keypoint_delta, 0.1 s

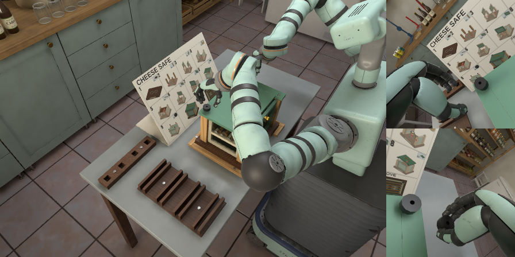R 244 699 910, -1 100 1, -11 -1 99, 20, tips 12 23 104, 20 55 105, 5 56 105. L 48 640 666, 0 100 0, 88 0 -47, 34, tips 13 -16 104, 20 -62 105, 6 -63 105. Base. Camera 917, 0 76 65, 100 0 0

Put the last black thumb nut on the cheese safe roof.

R529489450496500515509501485t501513496i498493498m500492497 L500500500504500498496500502t500500500m500499500 B500500500
